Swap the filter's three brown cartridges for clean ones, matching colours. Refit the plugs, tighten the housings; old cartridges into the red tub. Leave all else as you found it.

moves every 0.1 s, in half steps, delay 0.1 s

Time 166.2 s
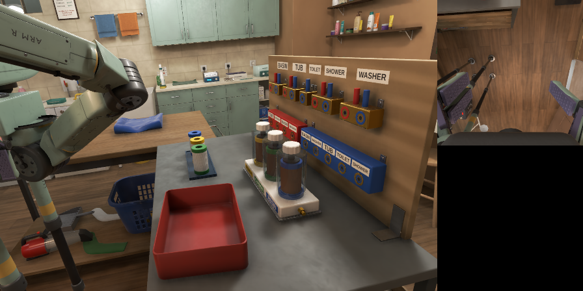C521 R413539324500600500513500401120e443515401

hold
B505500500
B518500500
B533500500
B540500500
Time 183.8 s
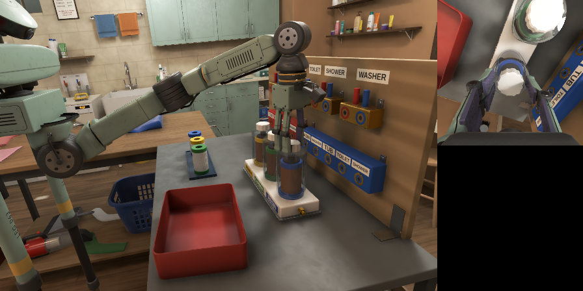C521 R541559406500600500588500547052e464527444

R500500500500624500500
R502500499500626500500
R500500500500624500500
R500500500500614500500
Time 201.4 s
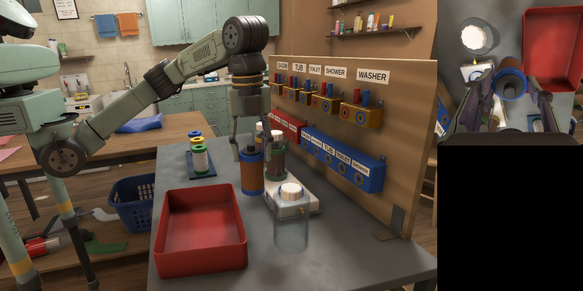C521 R510555385501600500400501498054e456518454

R427506450500518503500
R449538464498518501500
R469574476498516501500
R480598485500516500500
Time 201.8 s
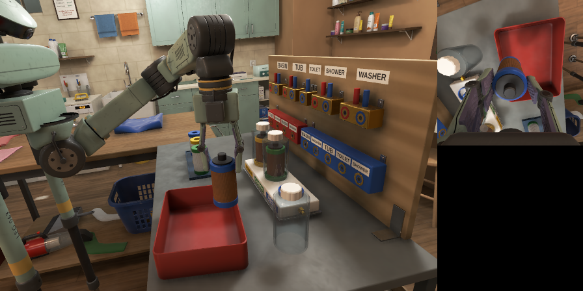C521 R495557375500600500401500511054e455516454

R489602493500514500500e518548516
R496592498500512500500e517548515
R497566500
R499536498
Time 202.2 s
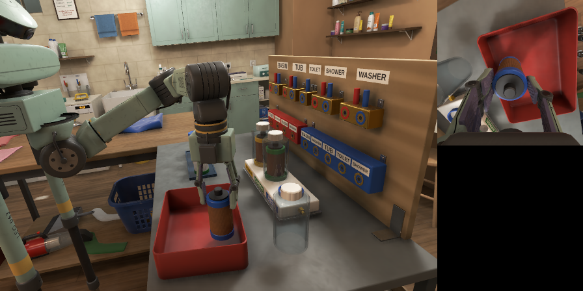C521 R492577373500600500402500521054e459525457

R500514500
R500504500
hold
hold
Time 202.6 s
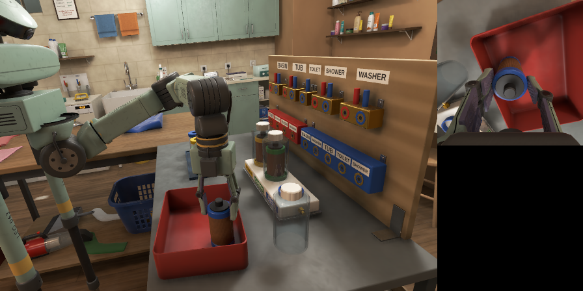C521 R492581373500600500402500522054e459527457

R500502500500500500513
hold
hold
hold
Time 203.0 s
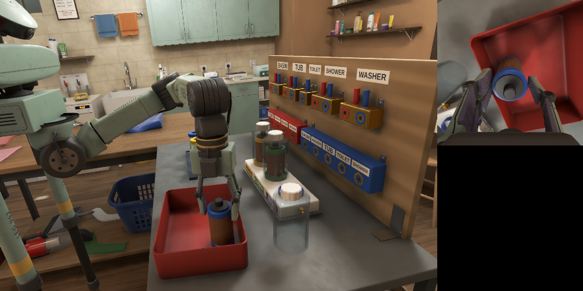C521 R492582373500600500402500522064e459528457

hold
hold
R500484500
R500456500
R499440506
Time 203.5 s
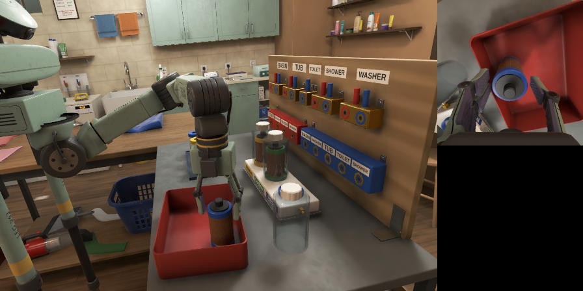C521 R492581373500600500402500522068e459527457

R497444515500496500500
R492462542500494500500
R487480577500492500500
R482492603498492501500e452504584
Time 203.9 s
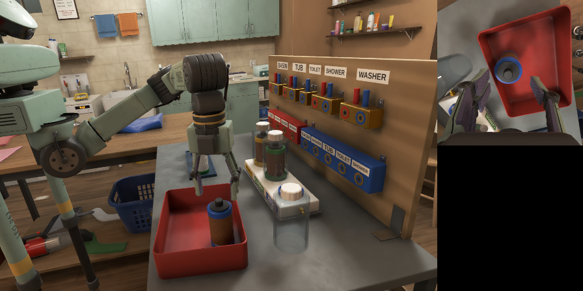C521 R492570377501600500402500520068e456522459

R478498614500492503500e444512590
R478500617501490502500e438516590
R478500614501490502500
R478502614501490502500
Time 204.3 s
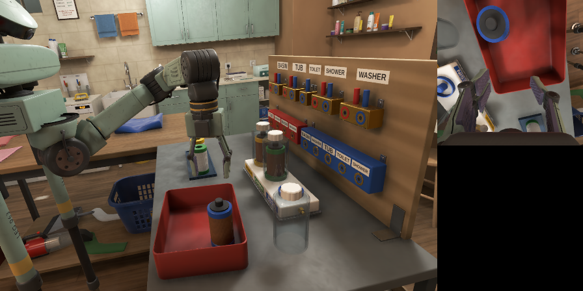C521 R488569400500600500401500514068e445524478

R478502617501490502500
R478502614501490502500
R478502617501488502500e423526561
R478500617500488500500
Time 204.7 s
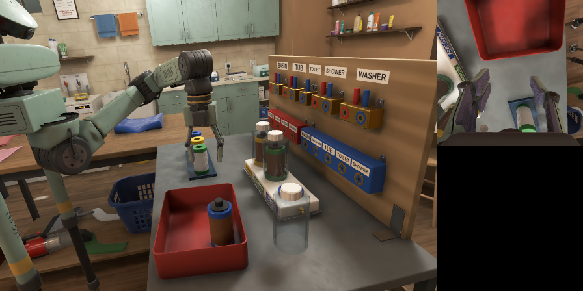C521 R484569423500600500400500507068e429527493

R478502617502488499500
R478500614503490500500
R478502617501490502500e412492527
R479502619501488502500e412490521
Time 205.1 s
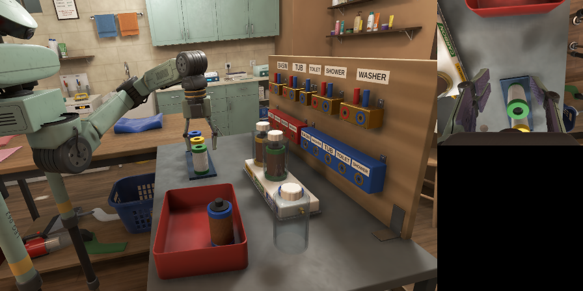C521 R479569447501600500400501498068e412532504

R478500614501488502500
R480500616500490500500
R480502616500490500500e433500509
R478502617503490500500e434484501
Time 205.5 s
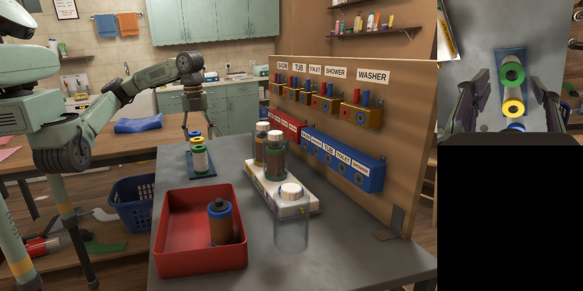C521 R475569471500600499400500491068e396532508

R478500617503490500500e446488499
R478500614502492499500e457506504
R480504613500492500500e468514505
R481510602503492500500e478514505
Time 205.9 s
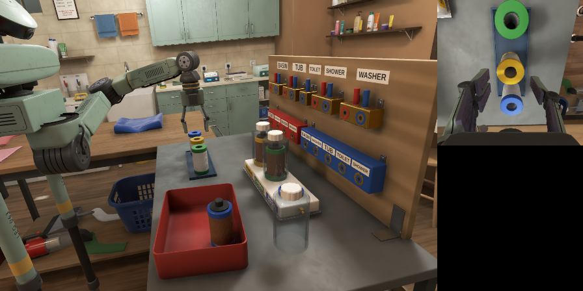C521 R471570495500600499401500484068e385532509

R485516581503492500500
R491514550
R496508521500498500500
hold
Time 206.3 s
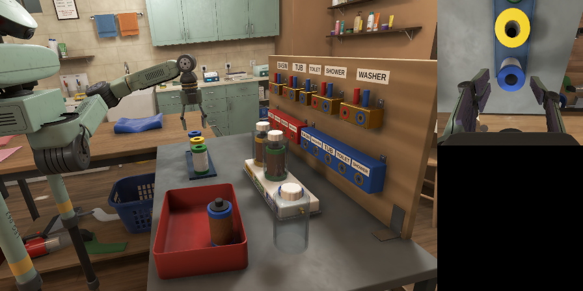C521 R468572512500600500402500479068e381535510

hold
hold
R498520501
R497538502
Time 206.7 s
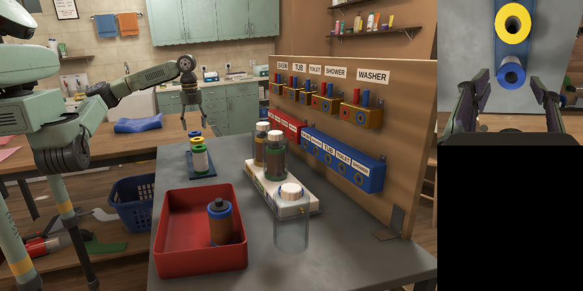C521 R468573513500600500402500479068e381535510

R497544502
R497534500
R499518498
hold
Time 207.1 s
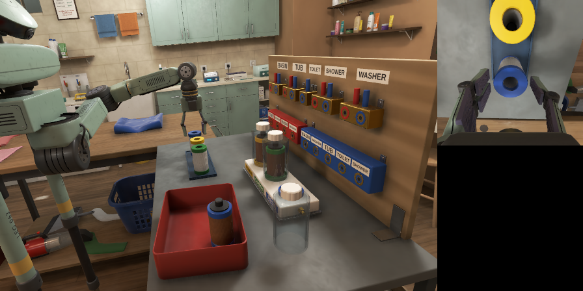C521 R467580513500600500402500479068e379538511

hold
R500500500500500500482
hold
hold
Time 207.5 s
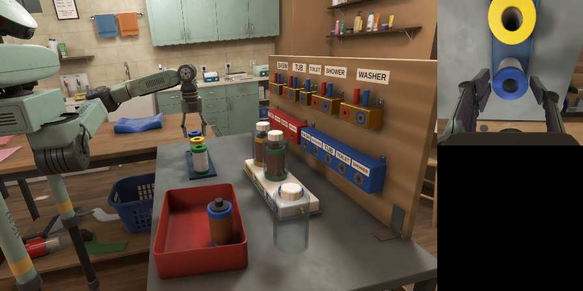C521 R467581513500600500402500479064e379539511

hold
hold
hold
R500500500500500500495
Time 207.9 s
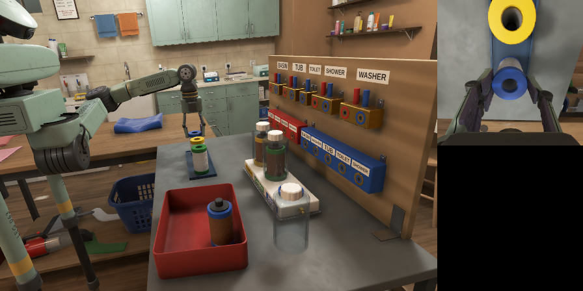C521 R467581513500600500402500479054e379539511

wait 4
R500474500
R500444500
R500410497
R499394493
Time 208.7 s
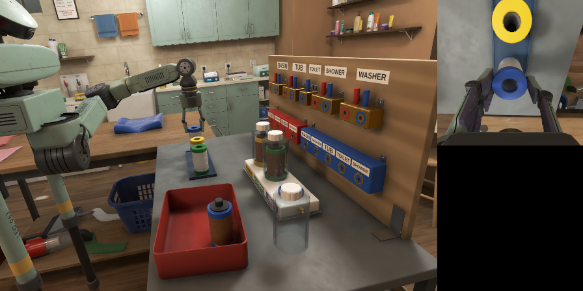C521 R467573513500600500402500479054e379536510

R499386486
R496394472
R494426451e511472488
R495458430e508492497
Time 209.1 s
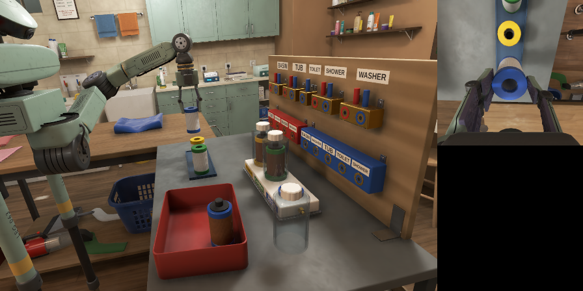C521 R467551509500600500402500479054e382525506

R512486409e519494498
R532496398e543496496
R552500392e563494493
R563502396e574488487
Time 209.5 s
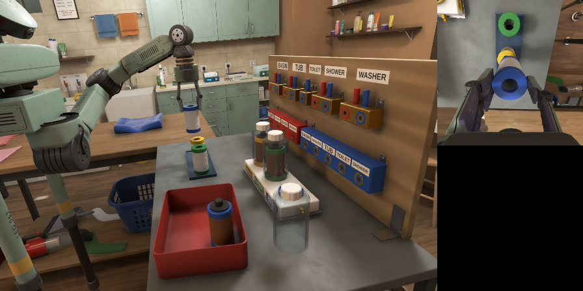C521 R470548490500600500402500479054e387523505

R567500404e578480479
R568500402
R570500401
R569500404
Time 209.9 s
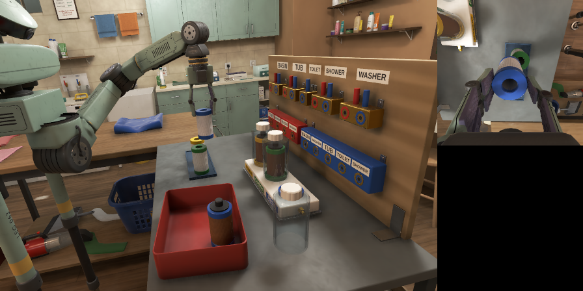C521 R484548469499600500402499479054e403519501

R570500401
R569500404
R570500401
R570500401e586494442
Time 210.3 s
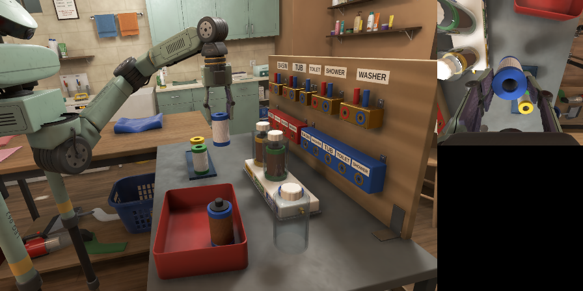C521 R498548449499600500402499479054e420515492

R568500402e583498437
R569500404e581500428
R568500405e576500422
R571502406e575504417
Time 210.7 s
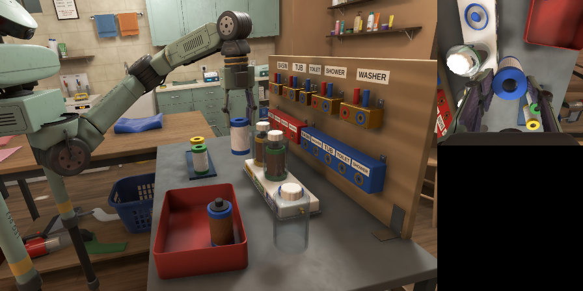C521 R512548428499600500402499479054e438514478

R576510412e571512413
R582522420e570522408
R588544440
R589560460
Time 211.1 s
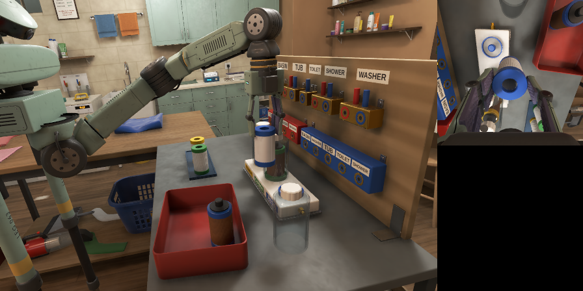C521 R527551411499600500402499479054e453516459

R575566482
R551556493
R526534500
R510514503
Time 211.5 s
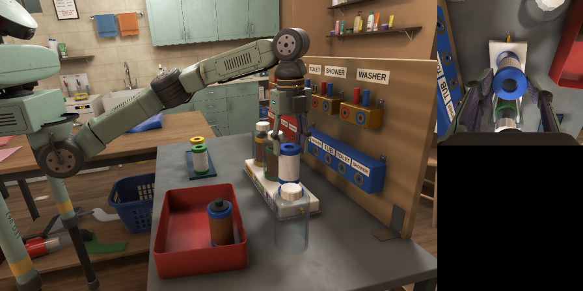C521 R540563406499600500402499479054e462524446

hold
hold
hold
hold
R500512500
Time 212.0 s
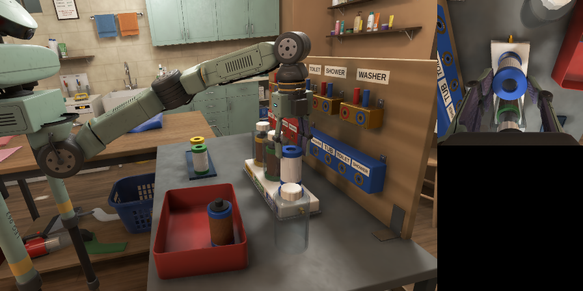C521 R540564406500600500402500479054e462525446

R500524500
R501530502
R501528502
R500526500
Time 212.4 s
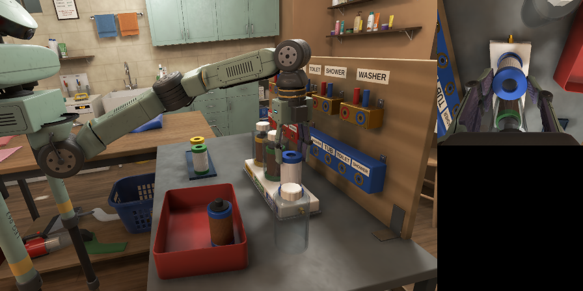C521 R541569406500600500402500479054e463527448

R500522500
hold
hold
R500504500500500500514
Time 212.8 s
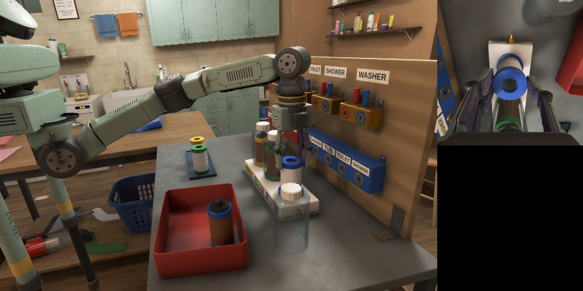C521 R541572406500600500402500479054e463528449

hold
hold
hold
hold
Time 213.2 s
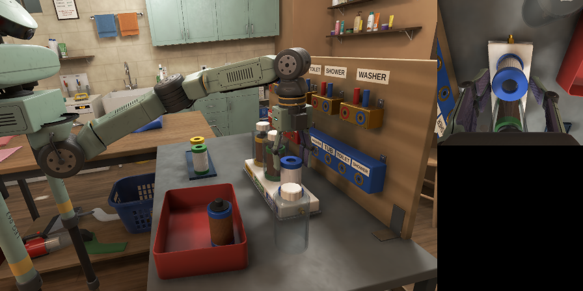C521 R541573406500600500402500479068e463529449

hold
R500496500500500500468
R500474500500504500500
R496454498500510500500
R478454485500514500500
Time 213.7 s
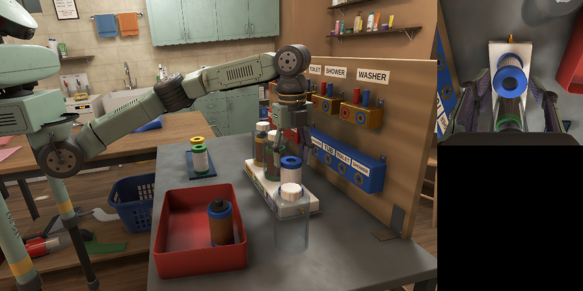C521 R541569406500600500402500480060e463528449

R456470471500516500500
R433486454500518500500
R416494442500520500500
R407498434500520500500
